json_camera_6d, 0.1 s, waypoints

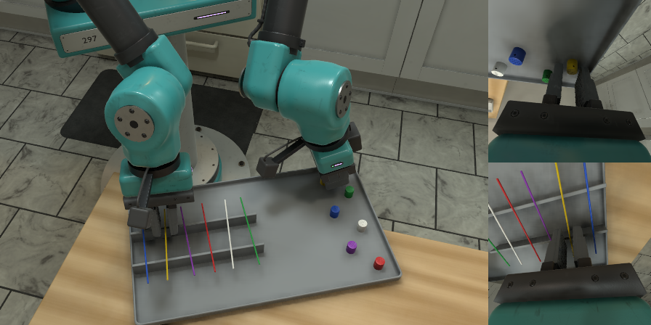R -117 87 735, 4 82 57, -99 11 -9, 14. L 146 17 816, 26 58 77, -19 -75 63, 22. Camera 659, 0 -65 -76
{"right": {"position": [-0.117, 0.087, 0.735], "rotation": [0.139, 0.557, -0.819, -0.990, 0.110, -0.093], "gripper": 0.014}, "left": {"position": [0.146, 0.017, 0.816], "rotation": [-0.948, 0.308, 0.081, -0.191, -0.752, 0.631], "gripper": 0.022}}

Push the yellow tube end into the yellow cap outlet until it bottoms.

{"right": {"position": [-0.117, 0.086, 0.735], "rotation": [0.139, 0.557, -0.819, -0.990, 0.110, -0.093], "gripper": 0.000}, "left": {"position": [0.146, 0.017, 0.816], "rotation": [-0.946, 0.314, 0.076, -0.199, -0.751, 0.630], "gripper": 0.000}}
